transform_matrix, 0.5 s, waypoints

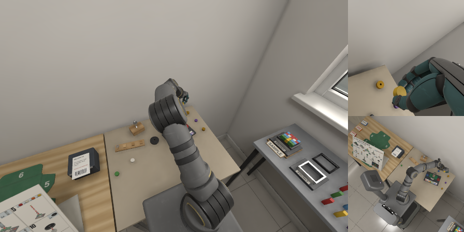R 580 -177 162, 4 -2 -100, 35 -94 3, 16, tips 13 25 105, 18 53 105, 4 53 105. Base. Camera 13 127 749, 62 -27 -74, -40 -92 0
matrix: 0.935 0.352 0.042 0.580 0.353 -0.936 -0.019 -0.177 0.032 0.033 -0.999 0.162; gripper: 0.016; thumb: 0.013 0.025 0.105; index: 0.018 0.053 0.105; middle: 0.004 0.053 0.105
base: 0.000 0.000 0.000

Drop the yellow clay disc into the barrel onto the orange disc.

matrix: 0.825 0.564 0.038 0.497 0.565 -0.825 -0.015 -0.118 0.023 0.034 -0.999 0.200; gripper: 0.001; thumb: 0.013 0.032 0.103; index: 0.018 0.050 0.104; middle: 0.004 0.051 0.105
